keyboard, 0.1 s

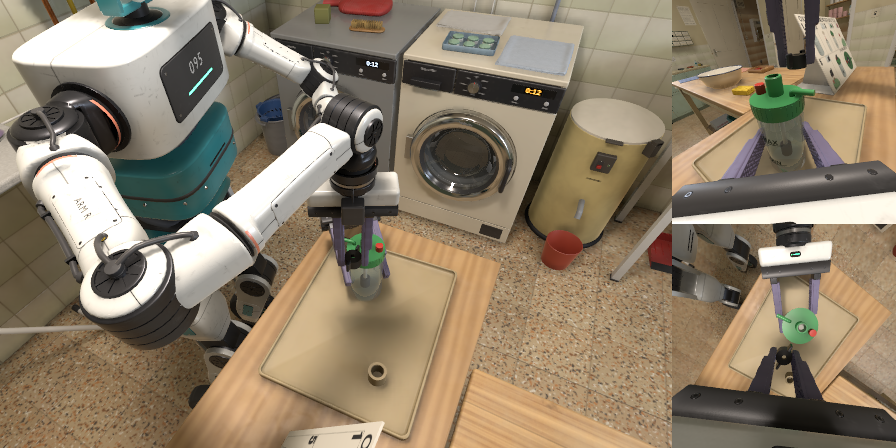R 9 528 433, 0 100 0, 100 0 -2, 28. L 36 641 478, 21 34 -92, -98 0 -22, 66. Base. Camera 703, -3 72 70, 100 4 0

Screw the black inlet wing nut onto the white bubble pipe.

R> d7 r6 w15 q2 x10 L> x9
